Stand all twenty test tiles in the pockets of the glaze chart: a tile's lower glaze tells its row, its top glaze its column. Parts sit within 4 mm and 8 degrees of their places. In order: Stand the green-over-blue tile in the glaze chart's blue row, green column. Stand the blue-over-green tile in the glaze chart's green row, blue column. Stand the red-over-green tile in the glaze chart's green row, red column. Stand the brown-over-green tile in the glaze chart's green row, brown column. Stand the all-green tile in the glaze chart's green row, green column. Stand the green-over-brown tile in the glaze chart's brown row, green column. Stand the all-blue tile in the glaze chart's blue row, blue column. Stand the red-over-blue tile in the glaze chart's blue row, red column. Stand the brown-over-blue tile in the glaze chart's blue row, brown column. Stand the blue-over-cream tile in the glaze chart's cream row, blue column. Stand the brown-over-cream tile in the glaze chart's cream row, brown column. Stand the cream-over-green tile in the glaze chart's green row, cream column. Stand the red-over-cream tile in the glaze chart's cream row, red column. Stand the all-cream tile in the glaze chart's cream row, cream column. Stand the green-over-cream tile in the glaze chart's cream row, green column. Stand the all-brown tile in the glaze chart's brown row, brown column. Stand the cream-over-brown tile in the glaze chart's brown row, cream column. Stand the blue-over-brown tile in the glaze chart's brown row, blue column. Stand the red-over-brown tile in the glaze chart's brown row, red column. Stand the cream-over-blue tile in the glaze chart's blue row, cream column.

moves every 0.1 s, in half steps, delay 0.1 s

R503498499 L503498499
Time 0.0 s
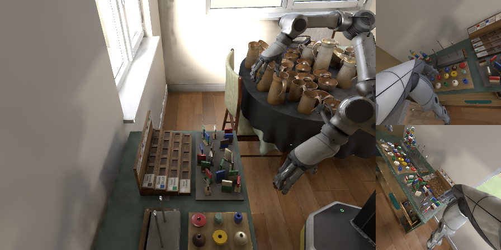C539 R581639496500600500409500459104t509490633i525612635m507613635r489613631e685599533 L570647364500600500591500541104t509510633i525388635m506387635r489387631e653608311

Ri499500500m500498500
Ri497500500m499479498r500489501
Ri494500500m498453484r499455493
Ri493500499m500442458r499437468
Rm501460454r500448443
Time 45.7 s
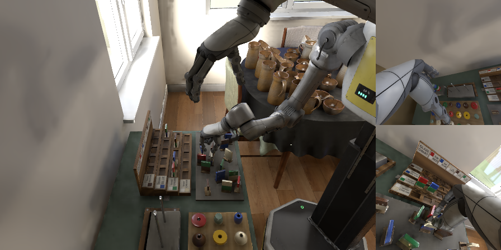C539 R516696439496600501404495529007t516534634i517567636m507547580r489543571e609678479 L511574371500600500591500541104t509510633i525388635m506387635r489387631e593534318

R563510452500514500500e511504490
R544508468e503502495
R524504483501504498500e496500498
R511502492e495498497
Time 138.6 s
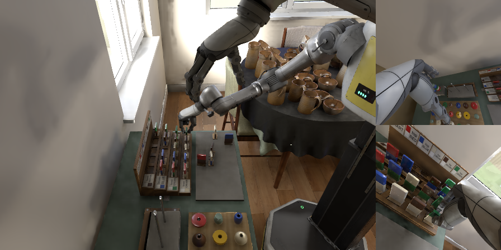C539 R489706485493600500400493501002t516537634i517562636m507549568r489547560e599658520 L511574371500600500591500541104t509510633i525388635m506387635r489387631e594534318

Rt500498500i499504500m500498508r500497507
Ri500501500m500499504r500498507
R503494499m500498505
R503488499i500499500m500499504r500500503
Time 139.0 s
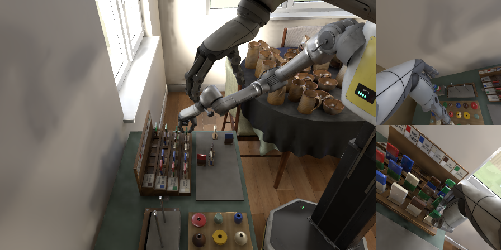C539 R489706485493600500400493501008t516533634i517568635m507547574r489543568e599658520 L511574371500600500591500541104t509510633i525388635m506387635r489387631e594534318

R503476499
R507460495t500502500i500498500m500501504
R516442485t500500501i500499500m500501502
R531440473500502500500t500499500
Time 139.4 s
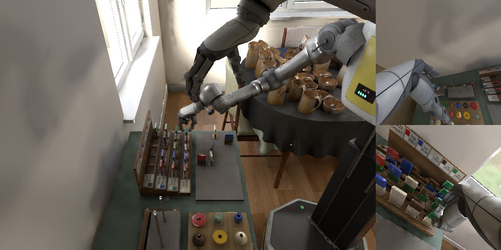C539 R489702485493600500400493501006t516534634i517568635m507546579r489543571e599657522 L511574371500600500591500541104t509510633i525388635m506387635r489387631e594534318

R554464453501504498500t500499500i500501500
R571494434501510498500
R581510424501520498500
R584514423499526497500e536554435
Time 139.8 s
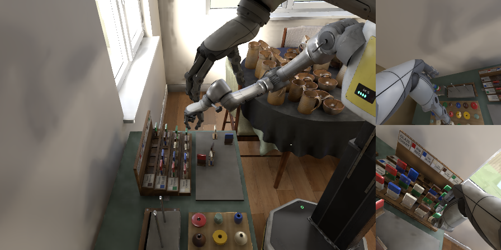C539 R499694476493600500400493505007t516533634i517567635m507547580r489543571e603659520 L511574371500600500591500541104t509510633i525388635m506387635r489387631e594534318

R581514424499528497500e530550432
R570512434500526496500e525542434
R549508453502518496500e516528448
R532504471501510498500e508516466
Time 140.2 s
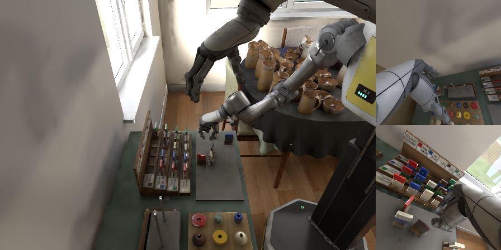C539 R515697461495600501403495524007t516533634i517568635m507547580r489543571e611670507 L511574371500600500591500541104t509510633i525388635m506387635r489387631e594535318

R516502485e501508485
hold
hold
hold
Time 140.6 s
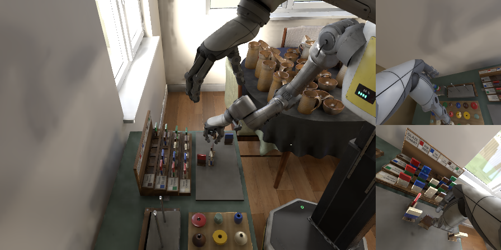C539 R519698457496600501404495528007t516533634i517568635m507547580r489543571e612672503 L511574371500600500591500541104t509510633i525388635m506387635r489387631e593535318

R503508499
R503518499t501502500i500499500
R504526500t501505500i500495500
R503528499
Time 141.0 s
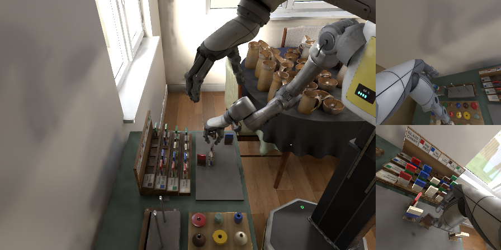C539 R519700457496600501404496528007t516534634i517567635m507547580r489543571e613672503 L511574371500600500591500541104t509510633i525388635m506387635r489387631e594535318

R503524499t501505500i501495500
R503516499t501504500i501495500
R503510499t501504500i501495500
R503506499t500502499i500498499
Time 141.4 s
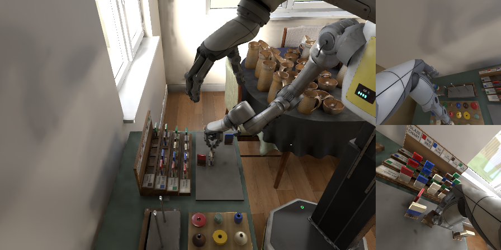C539 R519705457496600501404496528000t517539634i518562636m507547580r489543571e615672502 L511574371500600500591500541104t509510633i525388635m506387635r489387631e594535318

Rt501507497i501493497m500500499r500500499
Rt501512495i502488495m500500496r500500497
R503500499t501513496i502487495
Rt501512496m500500496r500500497
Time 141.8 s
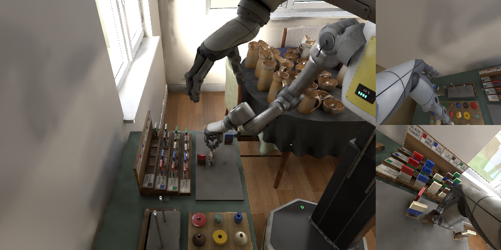C539 R519706457496600501404496528000t517541634i518561635m507547578r489544570e615672502 L511574371500600500591500541104t509510633i525388635m506387635r489387631e593535318

Rt501512496m500500497r500500497
Rt501512496m500500497r500500497
R503494499t501512496m500500497r500500497
R504484500500498500500t501512496m500500497r500501497
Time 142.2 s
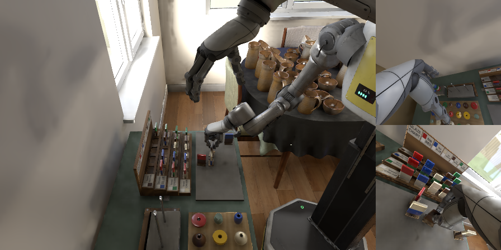C539 R519706457496600501404496528000t517541634i518560635m507547573r489544565e615673502 L511574371500600500591500541104t509510633i525388635m506387635r489387631e593535318

R508478506500490500500t501512496m500500497r500501497
R514478513500480500500t501512496m500500497r500501497
R516486519500478500500t501512496m500501497r500501498e506474552
R516498517500480500500t501512496
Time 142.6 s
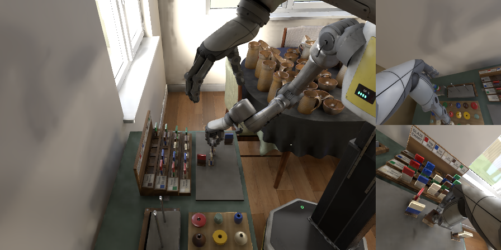C539 R520703459496600501402496521000t517541634i518560635m507547570r489545562e616671506 L511574371500600500591500541104t509510633i525388635m506387635r489387631e594535318

R512508512500486500500t501512496m500501499r500502499
R506510505498490499500t501512496
R504506502t501512496
R503500499t501512496
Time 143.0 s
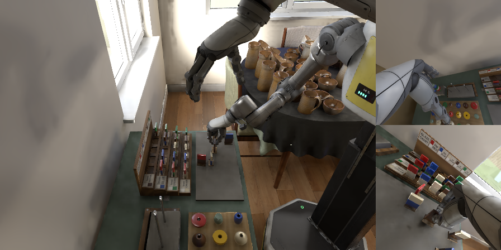C539 R522704462496600500401496510000t517541634i518560635m507548568r489547560e618667514 L511574371500600500591500541104t509510633i525388635m506387635r489387631e594534318

Rt501512496
Rt500512496
Rt500512496
R503498499502500501500t500512496
R503502499t500512496
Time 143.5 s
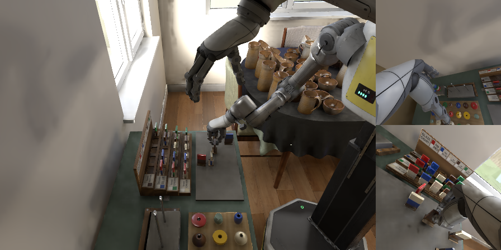C539 R522705462496600500401496510000t517541634i518560635m507548568r489547560e618667514 L511574371500600500591500541104t509510633i525388635m506387635r489387631e594534318

R503504499t500506498i501494498
R503506499t500501500i500499500
R503506499t500499500i500501500
R503502499501498503500
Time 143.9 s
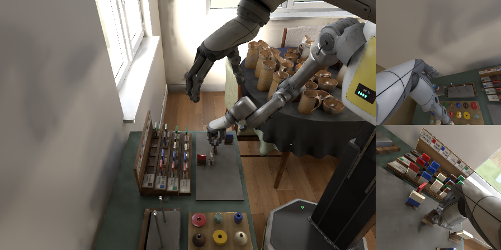C539 R522706462496600501401496510000t517540634i517561635m507548568r489547560e619667514 L511574371500600500591500541104t509510633i525388635m506387635r489387631e594534318

Rt500499500i500501500
R503498499500500500500t500499500i500501500
Rt499496500i499504500
hold
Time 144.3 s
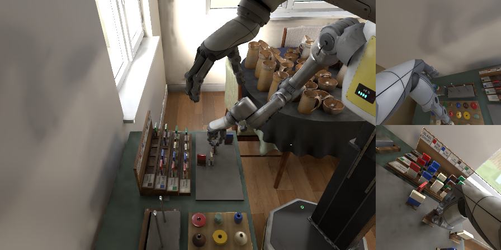C539 R522706462496600501401496509001t517538634i517563635m507548568r489547560e619667514 L511574371500600500591500541104t509510633i525388635m506387635r489387631e593534318

Rm500500502r500499503
Ri500502500m500500504r500499505
R503496499t500499500m500499504r500499506
R503494499m499499508r500499506
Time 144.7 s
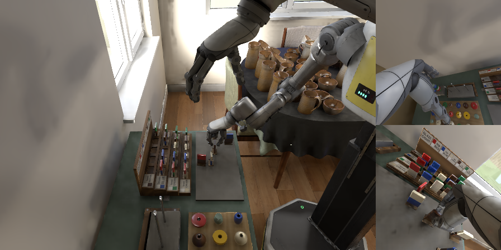C539 R522706462496600501401496509006t516535634i517567635m507548571r489546564e619667514 L511574371500600500591500541104t509510633i525388635m506387635r489387631e593534318

R503488499502496501500m499500505r500499505
R503482499503490499500t500499500i500501500m499501504r500498504
R503474499508476497500t499496500i499504500m500500502
R501466498513460495500t499492500i499507500m500500502
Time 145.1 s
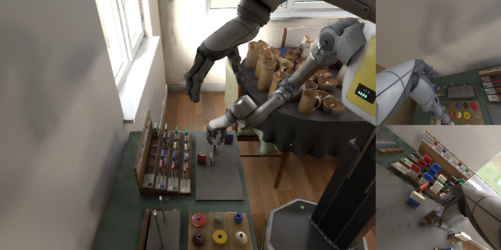C539 R522704462496600502400496504008t516534634i517568635m507548577r489544570e618666515 L511574371500600500591500541104t509510633i525388635m506387635r489387631e593534318

R502466496516448494500t498490500i499510500m500500502
R503470495518442495500t498489500i500511500m500500502
R504474497519440498500t499491500i500509500
R505478498520440501500e450428558
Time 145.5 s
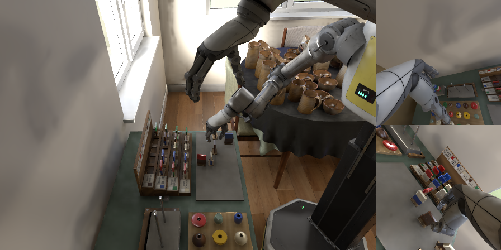C539 R522698461496599514406501466025t514522634i516580635m507547580r489543571e609656526 L511574371500600500591500541104t509510633i525388635m506387635r489387631e593534318

R506480496519440502500e450426554
R507480495518440504500
R508482497519438507500
R507484499518438509500
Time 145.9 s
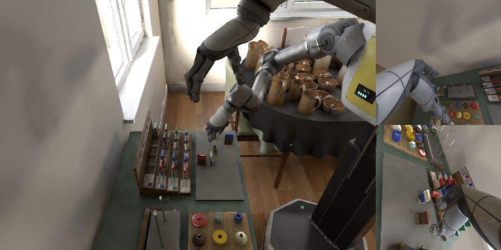C539 R522694461485596524429506430031t513518634i516583635m507547580r489543571e600641537 L511574371500600500591500541104t509510633i525388635m506387635r489387631e594535318

R507488499515440510500
R509492500514440511500
R508504502514442513500
R506520501511446514500
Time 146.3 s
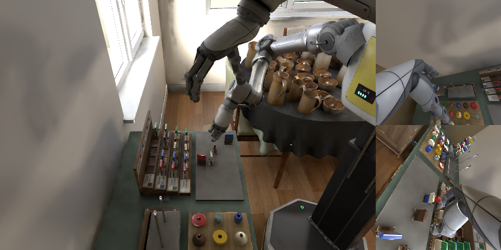C539 R523692461466591525465512407031t513518634i516583635m507547580r489543571e593627544 L511574371500600500591500541104t509510633i525388635m506387635r489387631e594535318

R506528501508458511500
R506526501504472506500
R504518500501486503500
hold
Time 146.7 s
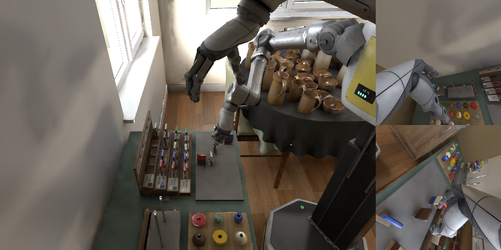C539 R523697461454587519490516402031t513518634i516583635m507547580r489543571e591620546 L511574371500600500591500541104t509510633i525388635m506387635r489387631e594535318

hold
R503498499
R503506499
R503518499t500502500i500498500
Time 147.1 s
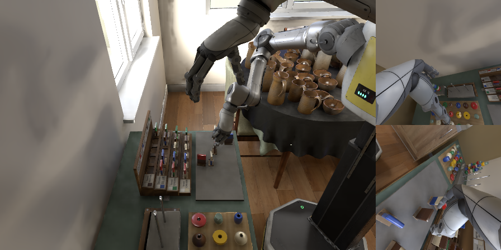C539 R523698461453587518491516402031t513518634i516583635m507547580r489543571e591621546 L511574371500600500591500541104t509510633i525388635m506387635r489387631e594535318

R503526499500498500500t501506500i500495500
R503528499
R503524499i500495500
R503516499t501504500i500495500
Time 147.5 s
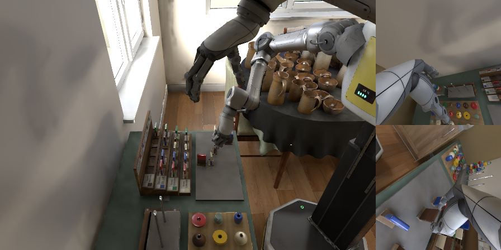C539 R523704461454587518492516402024t514523634i516579635m507547580r489543571e592624545 L511574371500600500591500541104t509510633i525388635m506387635r489387631e594535318

R503510499t500499500i500499500
R503506499t501507499i501493499m500500499r500500499
Rt501514497i502487497m500500496r500500497
Rt501519495i502482495
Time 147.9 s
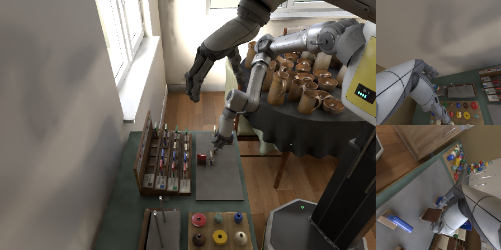C539 R523706461453587518492516402022t514523634i517577635m507547579r489543570e592626544 L511574371500600500591500541104t509510633i525388635m506387635r489387631e594535318

Rt501518496m500500497r500500497
Rt502519496i502482496m500500497r500500497
Rt501519496m500500497r500500497
Rt501519496m500500497r500500497
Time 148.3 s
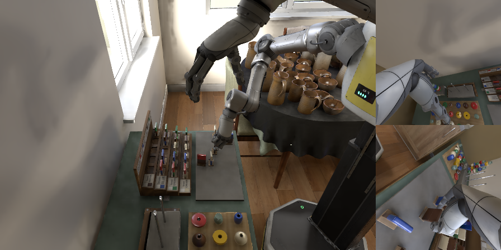C539 R523706461453587518492515402021t514525634i516576635m507548574r489543566e592626544 L511574371500600500591500541104t509510633i525388635m506387635r489387631e594535318

R502492501t501519495m500500497r500501497
R500478500t501518495m500500497r500501497
R487456500t501518496i502481495m500500497
R467434504t501518496m500500497r500501498
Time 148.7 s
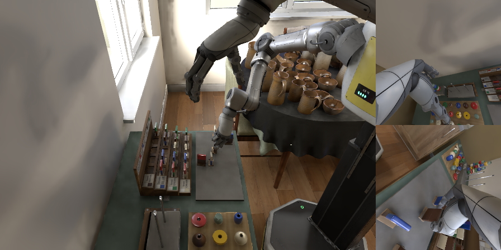C539 R523703461454587518492515402020t514525634i517577636m507548571r489544562e592625545 L511574371500600500591500541104t509510633i525388635m506387635r489387631e594535318

R443426508t501518496m500501498
R421434511500498500500t501518496m500501498r500501499
R405446512t501518496r499502499
R398456513500498500500t501518496
